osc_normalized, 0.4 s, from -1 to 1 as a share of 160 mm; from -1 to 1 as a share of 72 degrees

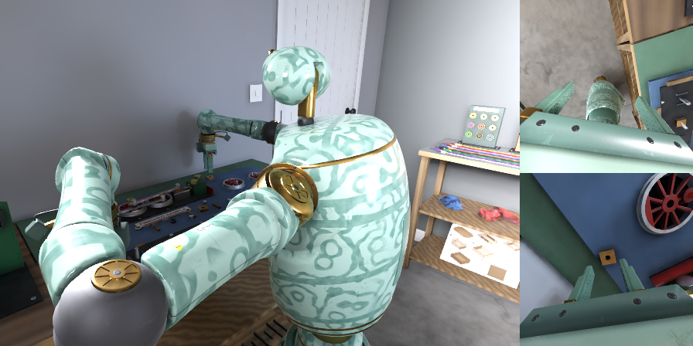R 616 -434 60, 1 0 -100, -71 71 -1, 46. L 361 367 124, -1 -1 -100, 58 -82 0, 110. Base. Camera -58 717 508, 33 -88 -33, -93 -36 1

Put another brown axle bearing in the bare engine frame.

[-0.004, -0.005, -0.015, 0.000, 0.000, 0.000, 0.16, 0.000, 0.000, 0.000, 0.000, 0.000, 0.000, -1.00, 0.000, 0.000, 0.000]
